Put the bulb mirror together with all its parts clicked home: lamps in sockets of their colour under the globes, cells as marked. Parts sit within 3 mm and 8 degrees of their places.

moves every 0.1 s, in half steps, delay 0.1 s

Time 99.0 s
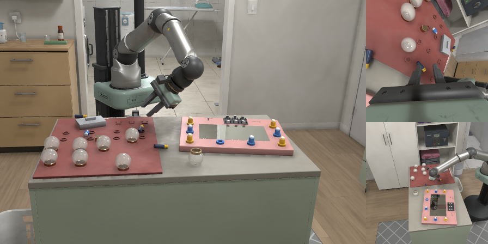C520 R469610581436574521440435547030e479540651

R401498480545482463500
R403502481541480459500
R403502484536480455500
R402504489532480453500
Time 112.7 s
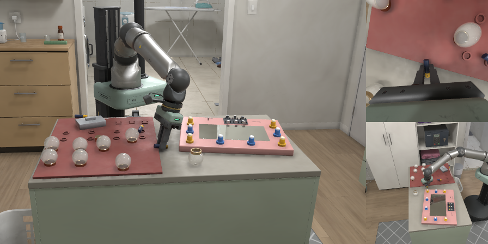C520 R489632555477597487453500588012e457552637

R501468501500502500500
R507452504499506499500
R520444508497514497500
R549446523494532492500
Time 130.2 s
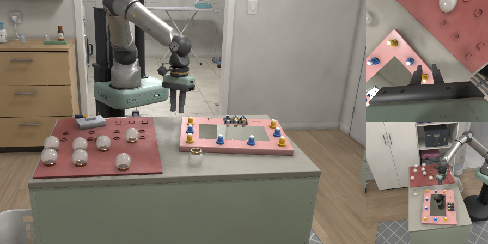C520 R495612589497600492423503563026e436522653

R388496500504532496500e436478528
R388496506504530496500e438478530
R390498510503532497500e443476535
R392498517503532497500
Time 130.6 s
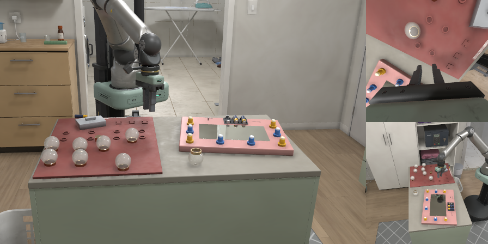C520 R471611590499600494441504581026e422516661

R391500522504532496500
R391500527504534496500
R394500533503534497500
R397500538503534497500
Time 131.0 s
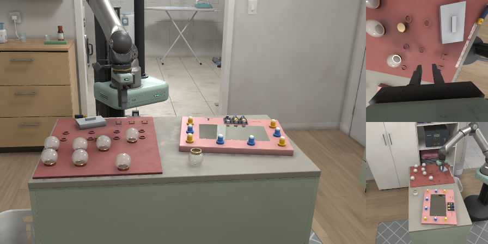C520 R446611596501600496464504593026e413511671

R399502545504536496500
R400504550504536496500
R405504554504536496500
R409506558504538496500e478482553
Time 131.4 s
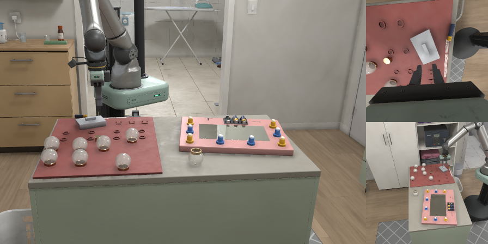C520 R424612607504600498491502600026e407505683

R416510559503536494500
R430512555501532496500
R449518543501524499500
R466522531501516499500
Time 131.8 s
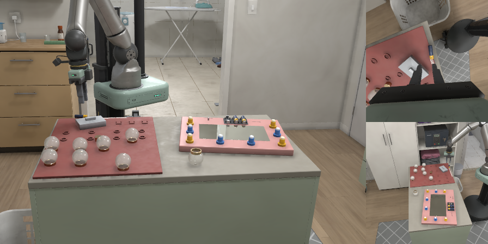C520 R409615619507600498515501599026e405502693

R482522516501508499500
R495518506
R501510499
hold
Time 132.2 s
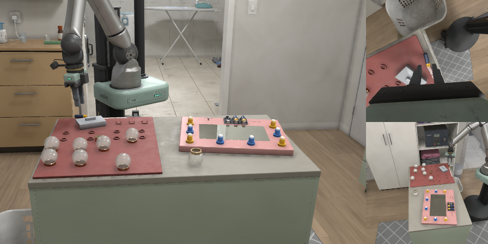C520 R406619621507600498519500598026e403503692

R500500500
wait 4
R500506500500494503500
R500516500500488506500
R501530501502482510500
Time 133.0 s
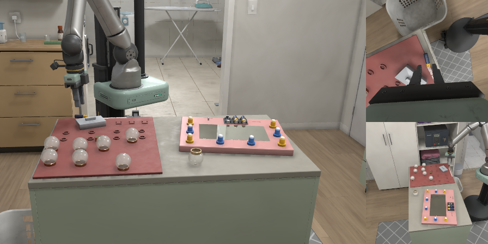C520 R406620621506600499515500599026e403504691

R501542501500480511500
R501544499502486507500
R500536500
R500526500
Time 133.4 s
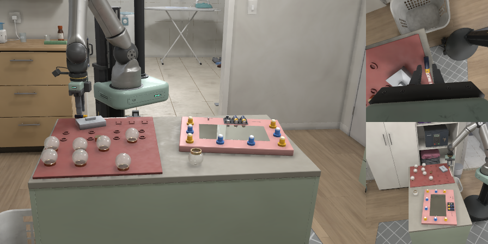C520 R407628621500600500504500600026e402507685

R500516500
hold
hold
R499500501499500501490
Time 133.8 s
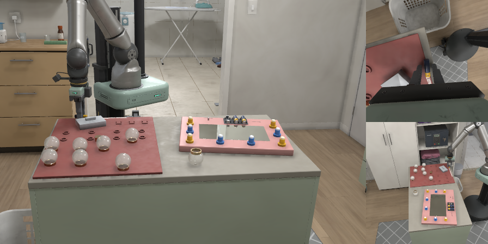C520 R407631621500600500504500600026e401508684

hold
hold
hold
R500500500500500500484
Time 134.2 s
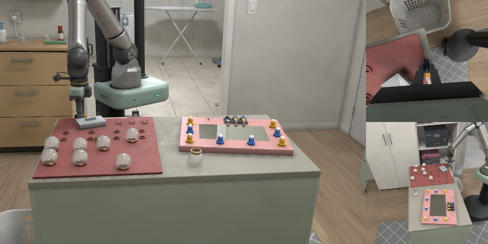C520 R406631621499600500504500600016e402508684

hold
hold
hold
R500484500
R506468497500502500500
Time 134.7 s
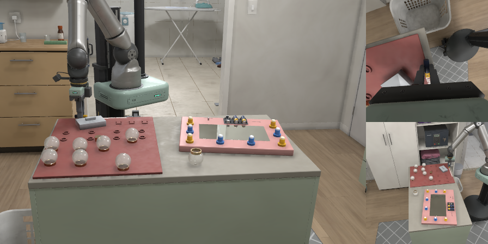C520 R406631621499600500504500600012e402507685

R525456482500510500500
R545450463500520500500e523492499
R567458450500528500500
R581468444500534500500
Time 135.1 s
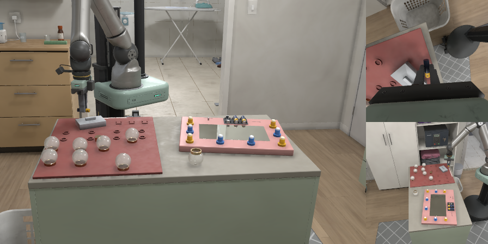C520 R414621616499600500515501599012e408505684

R592478444500536500500
R596482449499534499500
R599486455497534500500
R602488460497534500500
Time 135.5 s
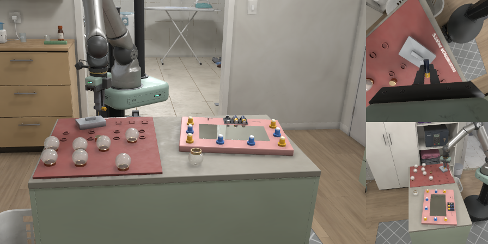C520 R434616604499600500541501591012e417507675

R605492466500534500500
R605492472500534500500
R607494476499534499500
R607494481499532499500e548516471
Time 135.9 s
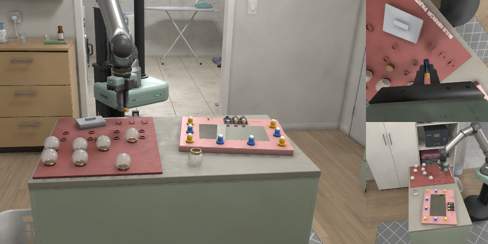C520 R458614596499600499563501577012e429510668

R608496488499532499500e550516472
R609498491497532500500e557516476
R610498498499530499500
R610498501499530499500
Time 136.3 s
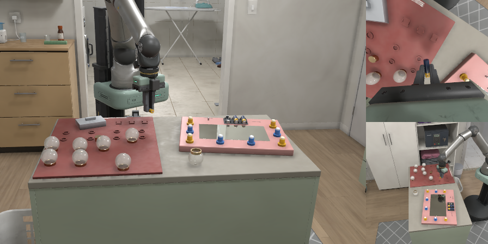C520 R482614594499600498581502559012e441513662

R608500507499530499500
R608500512499530499500
R608502518499530499500
R608502521499530499500
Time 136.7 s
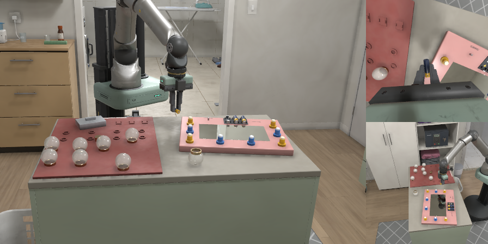C520 R506613596499600498592502539012e456517660

R606504527499530499500
R605504531499528499500e559522500
R603506535499528499500
R599508537500526497500
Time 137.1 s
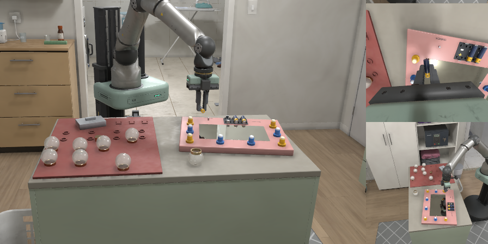C520 R530614602499600497599501517012e470522661

R588508537500524497500
R574512535500520500500
R551520525500514500500
R532526516499508499500
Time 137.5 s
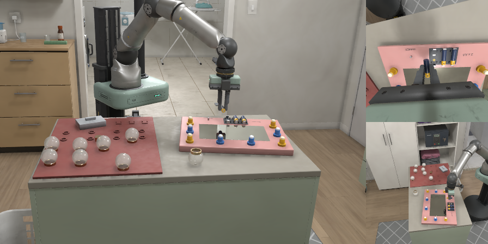C520 R548617610499600498600501500012e482527663

R513524507499504499500
R503518503
R500510500
hold
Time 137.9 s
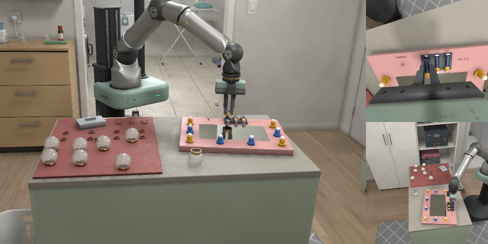C520 R551622612500600497600500497012e483529662

hold
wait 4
R499506499
R499512499503500500500
R500514500
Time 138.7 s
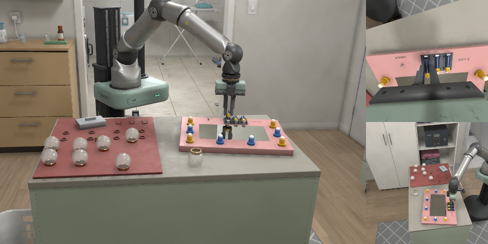C520 R551623612500600497600500497012e483530662

R501514501
R501508501
hold
hold
